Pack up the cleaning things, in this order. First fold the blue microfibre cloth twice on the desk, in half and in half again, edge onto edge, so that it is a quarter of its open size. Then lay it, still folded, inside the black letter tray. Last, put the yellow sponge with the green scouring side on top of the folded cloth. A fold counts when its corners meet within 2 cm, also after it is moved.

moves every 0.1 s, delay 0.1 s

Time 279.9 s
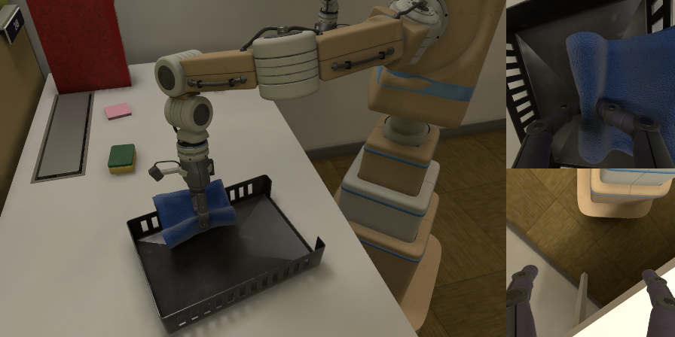C540 R559640556500600500449500414126t500426646i500574647e590558596 L471650383504597475468525591005t500511644i500489645e511560380

L512516470
L512516473
L510513477i500532481
L506507486t500488494i500522488
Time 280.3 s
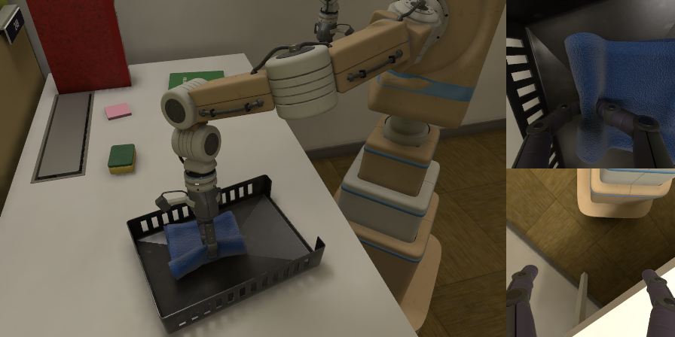C540 R559640556500600500449500414126t500426646i500574647e590558596 L475657371504597474468526591005t500511644i500489645e516564374

Lt500505500i500500498
Lt500518502i500483501
Lt500519502i500480502
Lt500517502i500479502
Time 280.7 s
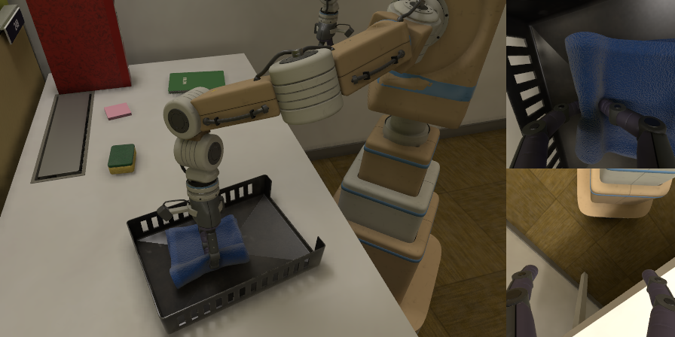C540 R559640556500600500449500414126t500426646i500574647e590558596 L476658368504596474468526591024t500522645i500481645e517565372

Lt500506501i500491501
Lt500501500i500498500
L501496501i500501500
L500489502502500501500
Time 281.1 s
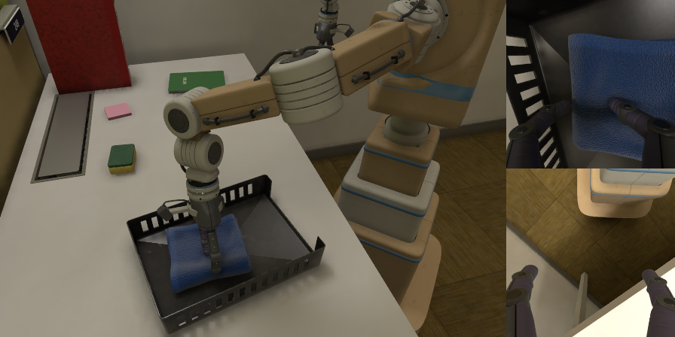C540 R559640556500600500449500414126t500426646i500574647e590558596 L476658368504596474467526591046t500531646i500468647e517565372

L498480503505500502500t500502500i500499500
L494473506507500503500
L489470509508501504500
L480472516506501504500i500499500
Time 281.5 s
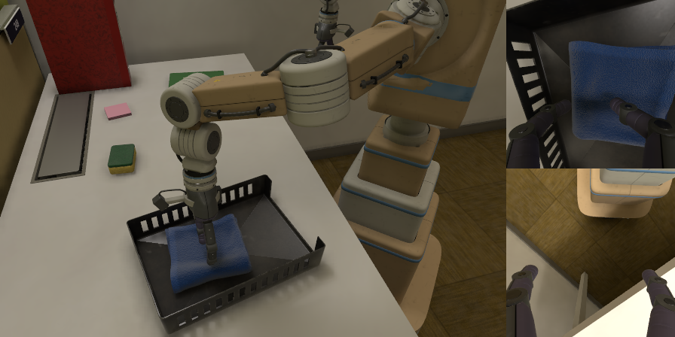C540 R559640556500600500449500414126t500426646i500574647e590558596 L474651370501598481467518593048t500533646i500468647e520564370

L472476522505500505500t500501500i500498500
L468479525504500505500
L469481524503501505500t500501500
L475485520502501504500t500501500
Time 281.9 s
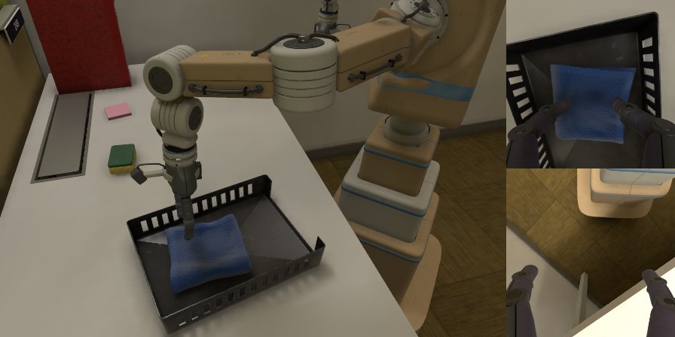C540 R559640556500600500449500414126t500426646i500574647e590558596 L462641379494599489467509594050t500534646i500467647e516561374

L481488516502500503500e487491517
L490492509
hold
L502498500500500501500
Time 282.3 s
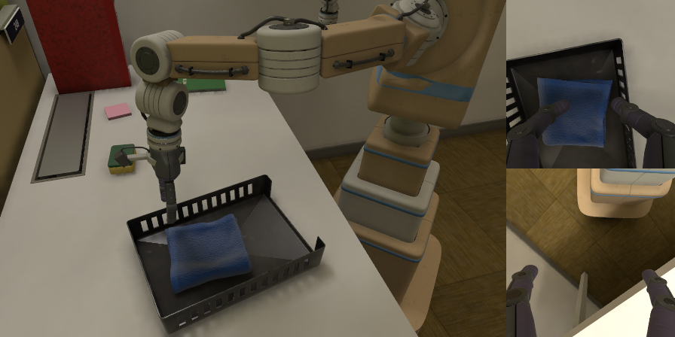C540 R559640556500600500449500414126t500426646i500574647e590558596 L454638385491599491467506594051t500534646i500466647e511557380

hold
hold
L501502501500493500500
L502506501500485500500i500501500
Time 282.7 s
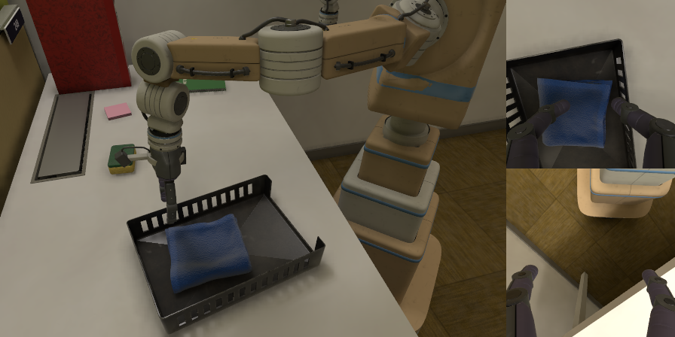C540 R559640556500600500449500414126t500426646i500574647e590558596 L455638385490599491466505594051t500534646i500466647e512557379

L502508501499482500500
L502508501499481501500t500499500i500502500
L502508501499481501500i500501500
L502508501500482501500i500502500
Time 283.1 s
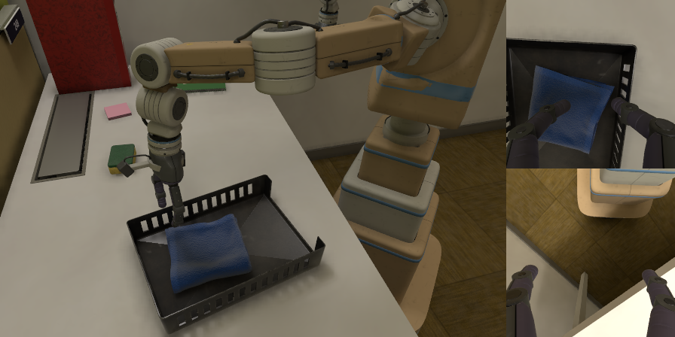C540 R559640556500600500449500414126t500426646i500574647e590558596 L455642385493599488443506582050t500534646i500467647e510559382

L502508501500482500500i500500499
L502508501500481500500i500500499
L502507501499482501500i500499500
L502507501499482501500t500499500i500501501
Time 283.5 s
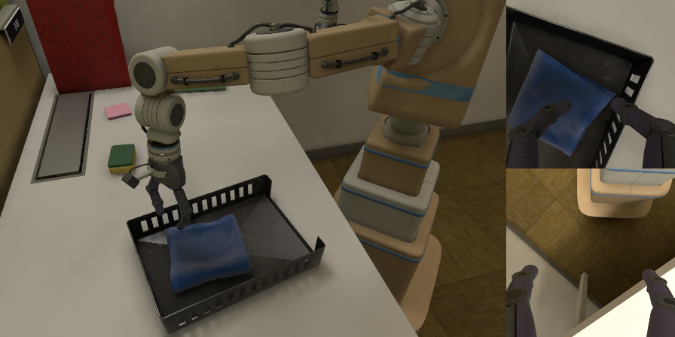C540 R559640556500600500449500414126t500426646i500574647e590558596 L455646385496599486424506564049t500533646i500468646e508561385

L502508501499482500500i500500501
L502508501500482500500i500501500
L502508501500481501500t500499500
L502507501499482501500i500502500
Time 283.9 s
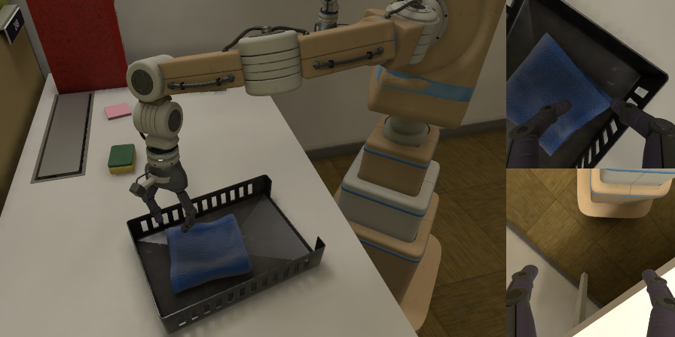C540 R559640556500600500449500414126t500426646i500574647e590558596 L455650385499599485410506542048t500533646i500468647e505563388

L502508501499482500500i500501500
L502508501499482500500
L502510500500486501500
L502513501500491501500i500499500
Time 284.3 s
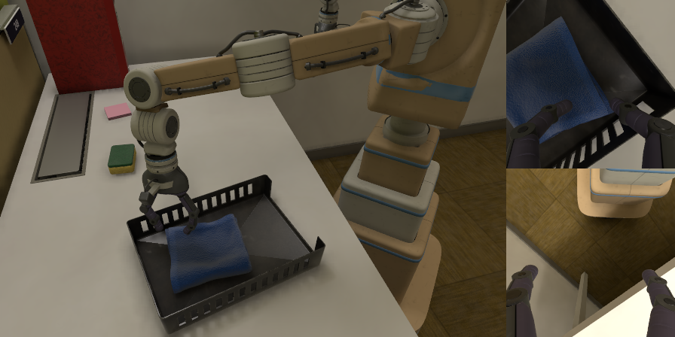C540 R559640556500600500449500414126t500426646i500574647e590558596 L455654385503599484402506517046t500532646i500469647e503566393

L502516500
L502517501500498500500
L502510500
L502503500
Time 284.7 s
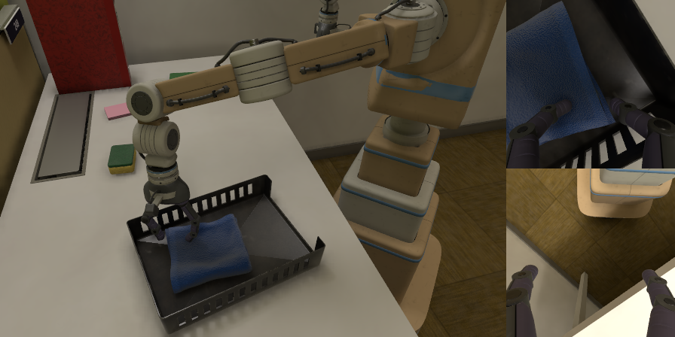C540 R559640556500600500449500414126t500426646i500574647e590558596 L455662385504599484401506511046t500532646i500469647e502571396

L503498501
L505498501t500499500
L506498500t500493498i500510498
L506499500t500495500i500504500
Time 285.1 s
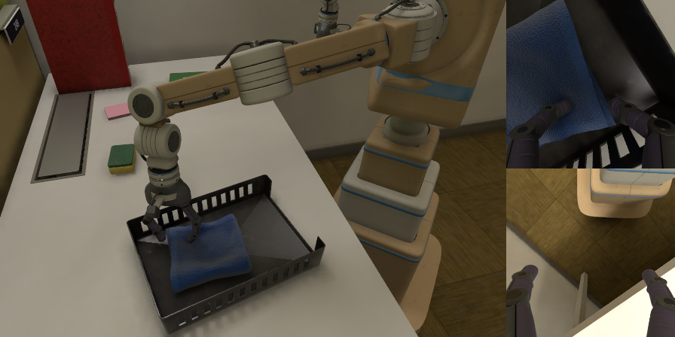C540 R559640556500600500449500414126t500426646i500574647e590558596 L456662385504599484401505511045t500531646i500469646e502571396

L506498500t500496500i500504500
L505498500t500496500i500506499
L505498500t500485495i500522493
L505499500t500476490i500534485
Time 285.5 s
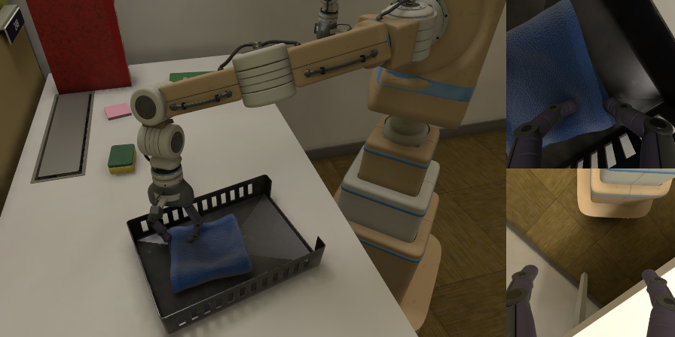C540 R559640556500600500449500414126t500426646i500574647e590558596 L457662385504599484401505511031t500525645i500477645e503571393

L506499500t500476490i500534484
L506498500t500483493
Lt500486495i500519491
Lt500488496i500516493
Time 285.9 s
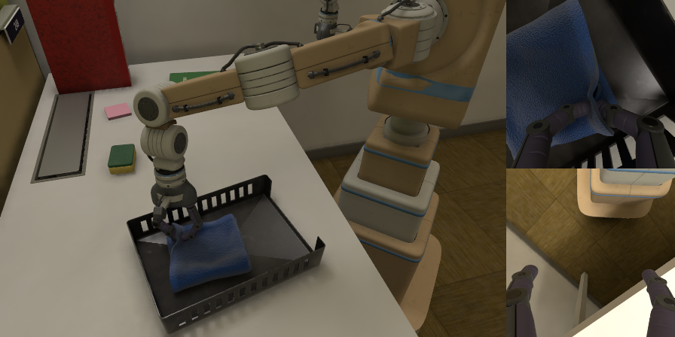C540 R559640556500600500449500414126t500426646i500574647e590558596 L459662385503599484401505511001t500511641i500493641e504570391

Lt500491498i500513496
Lt500485494i500521490
Li500520490
Lt500480490i500526485
Lt500479489i500527483
L502494500
L503485498i500528483
L503479495
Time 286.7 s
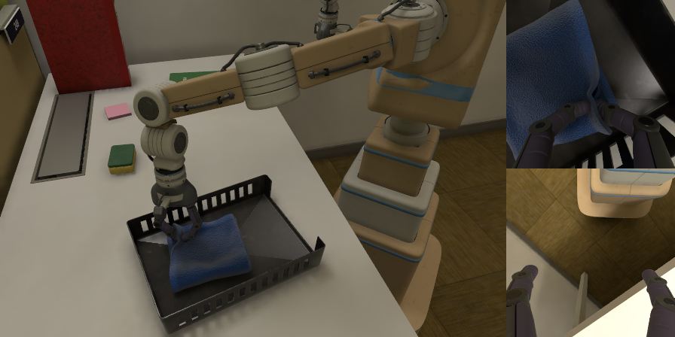C540 R559640556500600500449500414126t500426646i500574647e590558596 L459661385503599484401505511000t500510643i500493643e505570390

L503478491
L503483490t500479489
hold
hold
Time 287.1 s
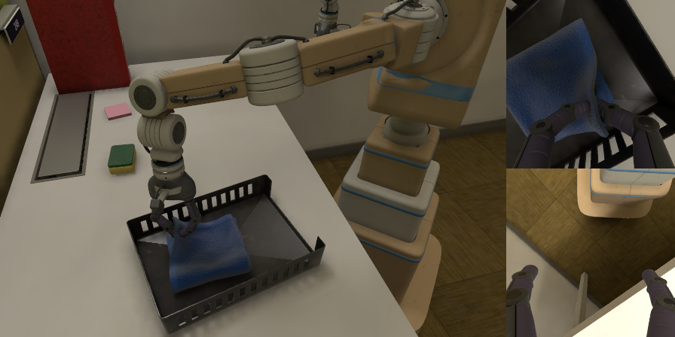C540 R559640556500600500449500414126t500426646i500574647e590558596 L459654382503599484401505511000t500510644i500494643e506566387

hold
hold
L502502501
L502506502
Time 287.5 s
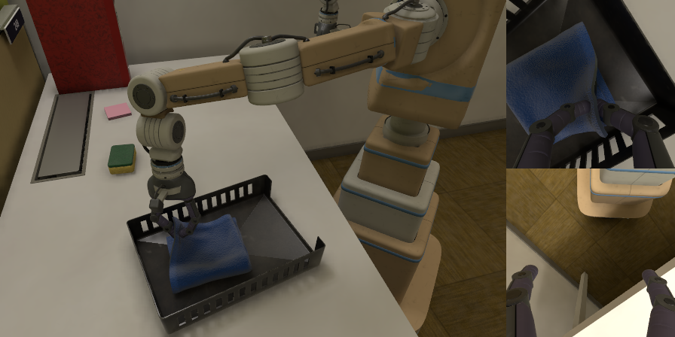C540 R559640556500600500449500414126t500426646i500574647e590558596 L459654381503599484401505511000t500510644i500493643e506566387

L502509502
L502509503
L502505502t500489494i500517491
Lt500508501i500493501
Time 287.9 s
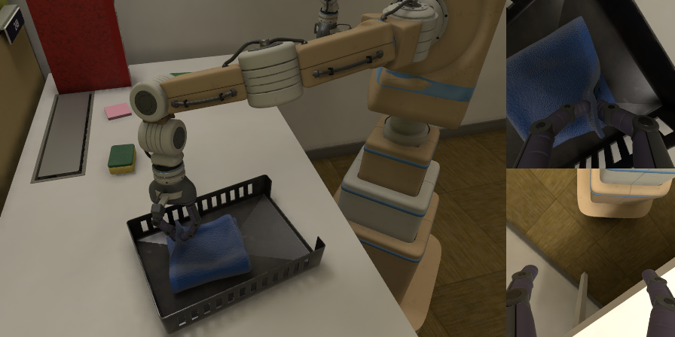C540 R559640556500600500449500414126t500426646i500574647e590558596 L459658382504599484401505511000t500510644i500493643e506568388

Lt500522502i500475503
Lt500525502i500470503
Lt500518501
Lt500506500i500490501
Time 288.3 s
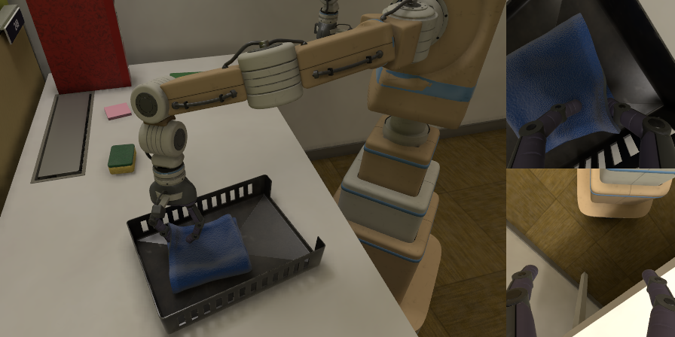C540 R559640556500600500449500414126t500426646i500574647e590558596 L459658382503599484401505511036t500529646i500476646e506568388

hold
L502496501
L501487500
L499477500t500501500i500499500e498485504
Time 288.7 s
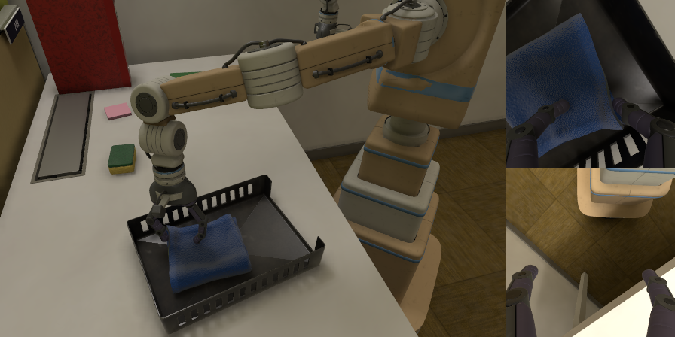C540 R559640556500600500449500414126t500426646i500574647e590558596 L459658382503599484401505511053t500535646i500465647e506568388

L498473502500502500500
L498475504500504500500
L499482505500510500500
L500488505500516500500t500501500
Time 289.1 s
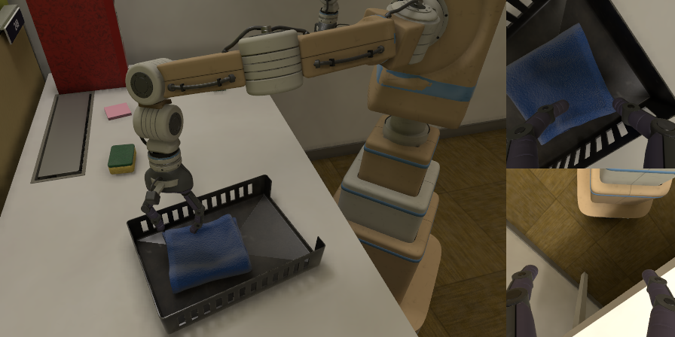C540 R559640556500600500449500414126t500426646i500574647e590558596 L458649382503599484401505514054t500536646i500465647e506562388

L501491504500519500500
L501492504500519500500i500499500
L501492505500519500500
L500492506500520500500t500501500
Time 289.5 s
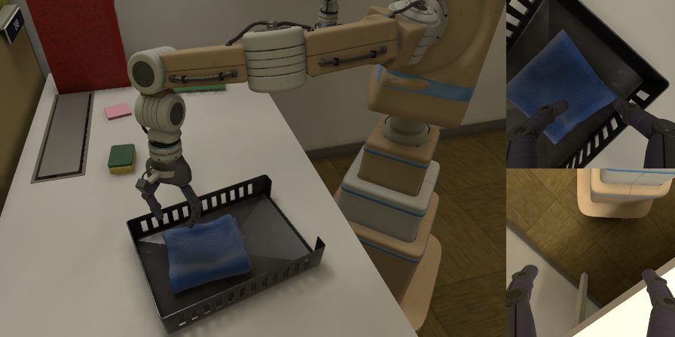C540 R559640556500600500449500414126t500426646i500574647e590558596 L457645384499599484408505538055t500536646i500465647e507560386

L500492506500520500500
L500492506500519500500i500499500
L500492506500519500500e502494498
L500492507500520500500t500501500i500499500e502494498
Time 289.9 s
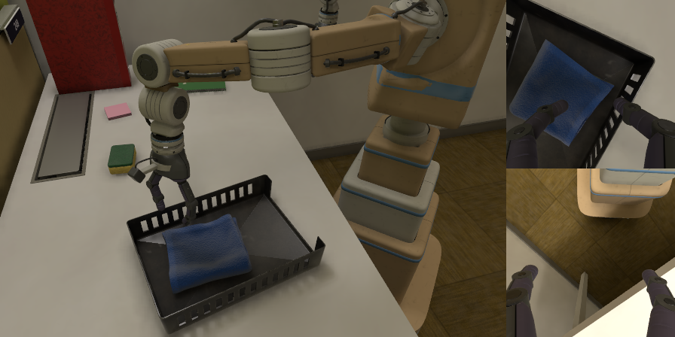C540 R559640556500600500449500414126t500426646i500574647e590558596 L456643386495599485422506562056t500537646i500464647e509559384

L500493507501519500500i500499500e502495498
L500493506501519500500i500499500
L499492506500519500500
L500492506500519500500t500501500i500499500
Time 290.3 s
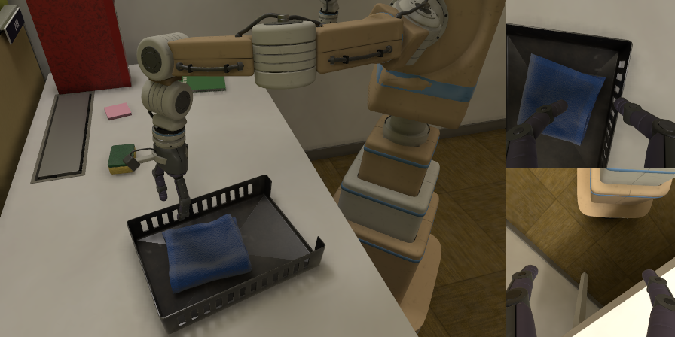C540 R559640556500600500449500414126t500426646i500574647e590558596 L456640389491599488442505581058t500538646i500463647e510557382

L500492506500519500500i500499500
L500493506500518500500
L500495504500512500500
hold
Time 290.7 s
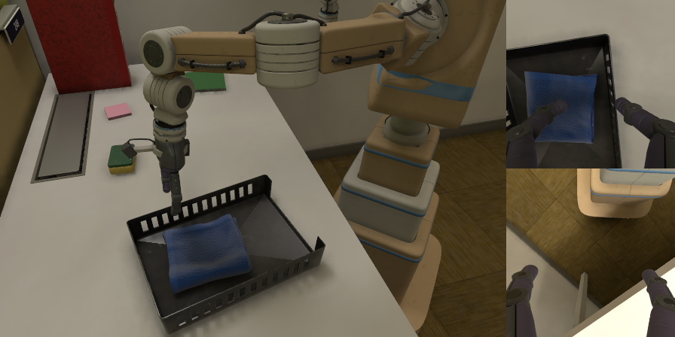C540 R559640556500600500449500414126t500426646i500574647e590558596 L455638391489599490466506594059t500538646i500463647e511556381

hold
hold
L496498509500501502500t500502500i500497500
L490498519500502505500t500505500i500495500
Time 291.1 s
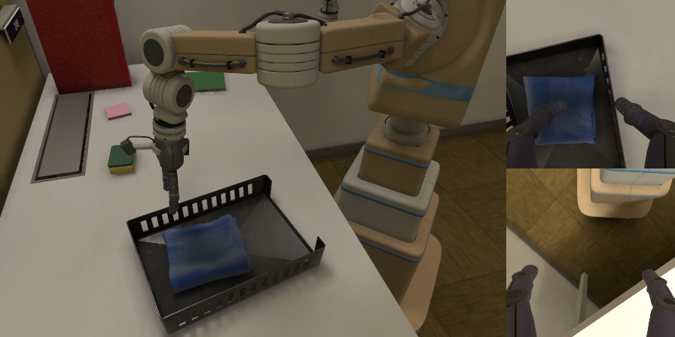C540 R559640556500600500449500414126t500426646i500574647e590558596 L455638392488599491470505595059t500538646i500463647e511556381

L485498527499503507500
L483498529499503508500t500505500i500495500
L482499531499504508500t500504500i500496500
L483500530500504508500t500505500i500494500
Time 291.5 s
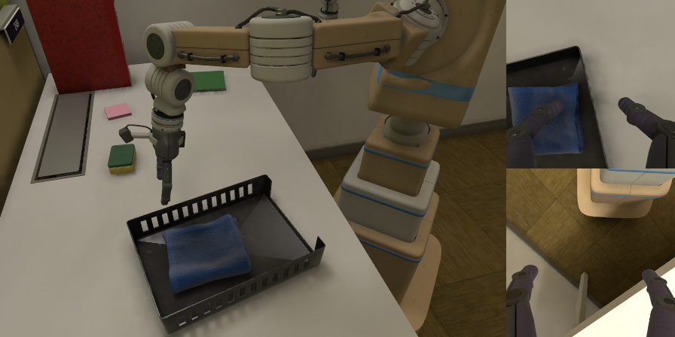C540 R559640556500600500449500414126t500426646i500574647e590558596 L448638401480597490473504596069t500543646i500458647e508555385

L483501530500503508500
L483501530499503509500t500505500i500495500
L484501531499504509500i500496500
L484502531499504508500t500505500i500495500
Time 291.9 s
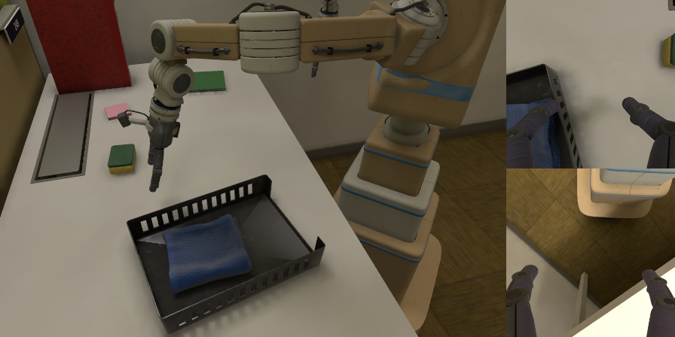C540 R559640556500600500449500414126t500426646i500574647e590558596 L440639414469594491477502597079t500548646i500452647e504556391

L484502530500504508500i500496500
L485503530500503508500t500504500i500495500
L486504530499503508500t500504500i500496500
L486505532499504509500t500504500i500496500
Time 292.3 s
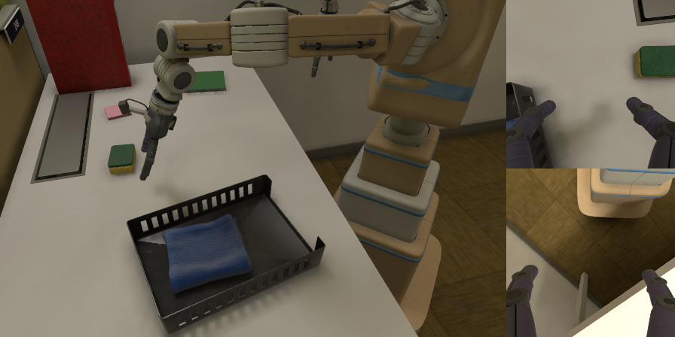C540 R559640556500600500449500414126t500426646i500574647e590558596 L432641428457590492482500598091t500554646i500446647e500558402

L486506531499504509500t500504500i500496500e493506525
L486506531500504509500t500504500i500496500e493505526
L486506531499504508500t500504500i500495500e493509528
L487507531499503508500t500504500i500495500e494512529
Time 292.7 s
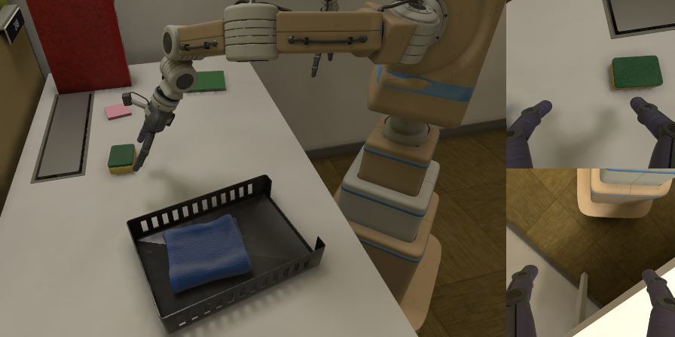C540 R559640556500600500449500414126t500426646i500574647e590558596 L427643440447585493487500599099t500559646i500442647e498559409

L488509531499503508500t500505500i500495500
L489509531499504508500t500504500i500496500
L490508528500504508500t500504500i500496500
L491506524500503507500
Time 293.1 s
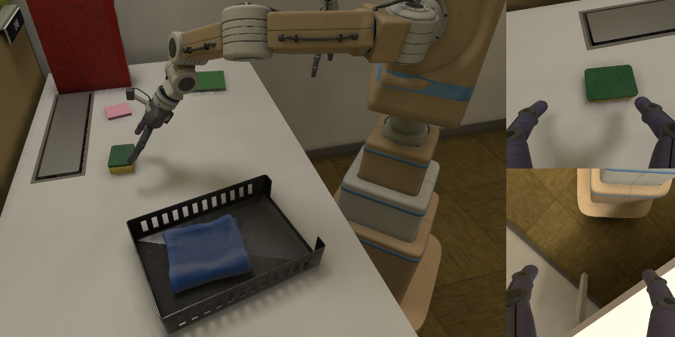C540 R559640556500600500449500414126t500426646i500574647e590558596 L421647453438579495492500600111t500564646i500437647e496564421

L495503514
L500500505500501502500
hold
hold
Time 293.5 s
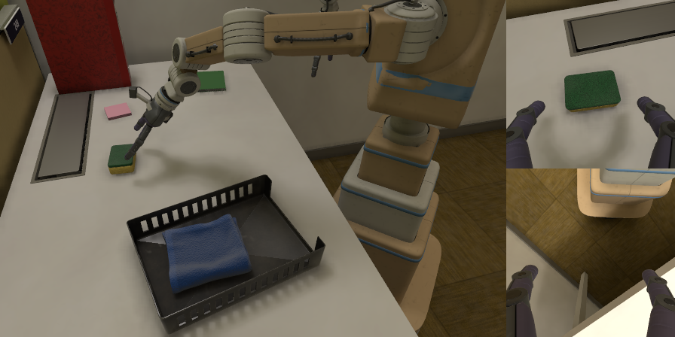C540 R559640556500600500449500414126t500426646i500574647e590558596 L418650459434575497495500600116t500567646i500434647e496568426

hold
hold
L496508500
L490519500
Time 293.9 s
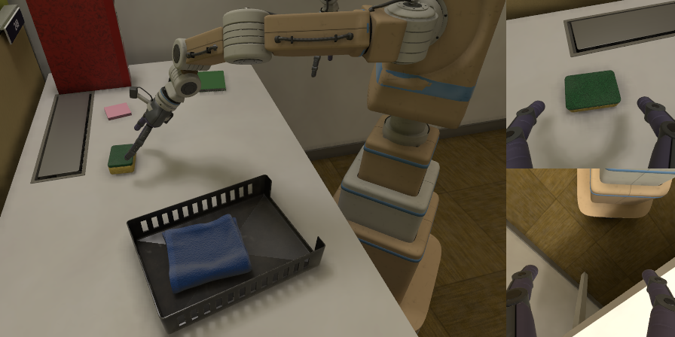C540 R559640556500600500449500414126t500426646i500574647e590558596 L418650459433574497495500600116t500567646i500434647e496567426

L488526500
L488524500
L489520499
L490516499
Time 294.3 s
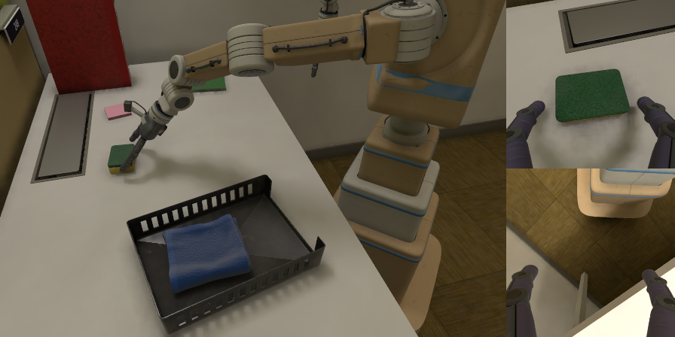C540 R559640556500600500449500414126t500426646i500574647e590558596 L412661459434575497495500600116t500567646i500434647e498577433

L496509499
hold
hold
hold
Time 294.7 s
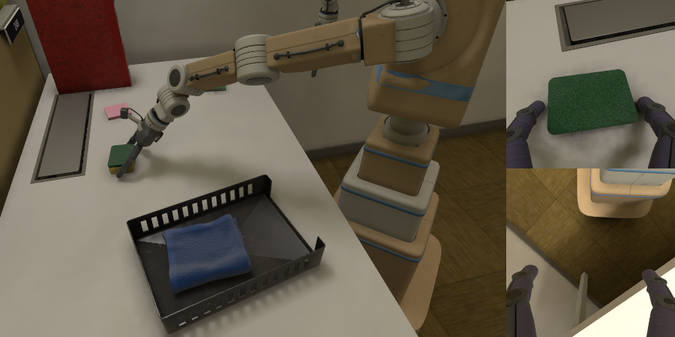C540 R559640556500600500449500414126t500426646i500574647e590558596 L409665459433575497495500600116t500567646i500434647e501585441

hold
Lt500492500i500505500
Lt500486500i500511500
Li500511500
Lt500493500i500511500
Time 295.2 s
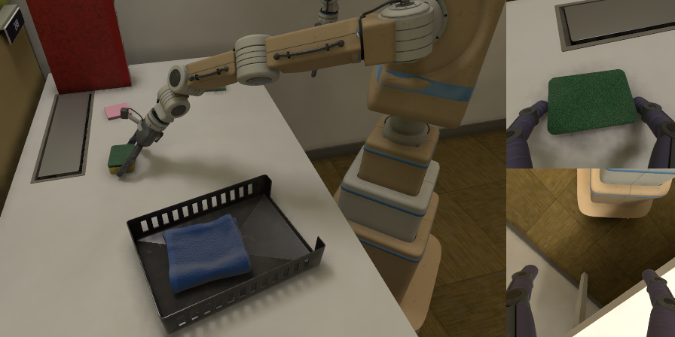C540 R559640556500600500449500414126t500426646i500574647e590558596 L409665459433574497495500600099t500557646i500441647e501585441

Lt500497500i500509500
Lt500497500i500504500
Lt500495500i500504500
Lt500498500i500505500
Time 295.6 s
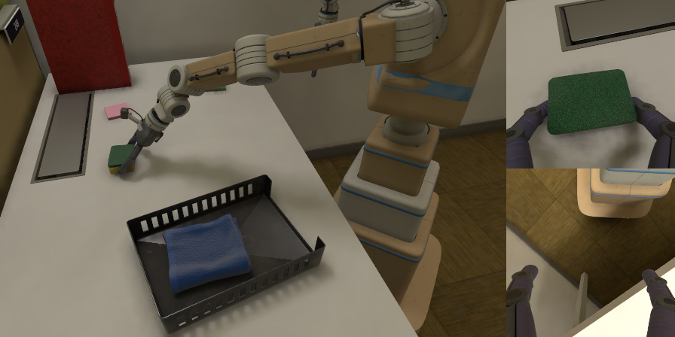C540 R559640556500600500449500414126t500426646i500574647e590558596 L409665459433574497495500600089t500553646i500447647e501585441

Lt500497500
Lt500499500i500501500
Lt500496500i500506500
Lt500493500i500512500
L504496499t500490500i500516500
L506486499t500490500i500515500
